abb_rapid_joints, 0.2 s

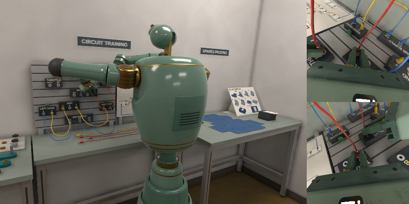R joints 115 -10 -102 70 -117 67 -104, 549 185 339, 53 33 -78, -1 92 39, 12. L joints 112 68 -113 107 -90 40 -147, 548 263 269, 52 -50 -70, 1 82 -58, 12. Torso joints 354. Base. Camera -888 647 523, 84 -51 -20, -51 -86 5
T_ROB_R: MoveAbsJ [115.0,-10.3,-101.7,69.9,-117.2,67.4,-104.1], vmax, fine, tool0;
T_ROB_R: g_MoveTo 11.8;
T_ROB_L: MoveAbsJ [112.2,67.5,-113.4,107.5,-90.1,40.2,-146.5], vmax, fine, tool0;
T_ROB_L: g_MoveTo 11.8;
Set_torso [354.2];
Set_base [0.0,0.0,0.0];

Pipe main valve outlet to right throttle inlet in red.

T_ROB_R: MoveAbsJ [115.0,-10.4,-101.8,70.0,-117.4,67.2,-103.7], vmax, fine, tool0;
T_ROB_R: g_MoveTo 25.8;
T_ROB_L: MoveAbsJ [112.2,67.6,-113.5,107.6,-90.4,40.1,-146.2], vmax, fine, tool0;
T_ROB_L: g_MoveTo 25.8;
Set_base [-0.1,-0.1,0.0];
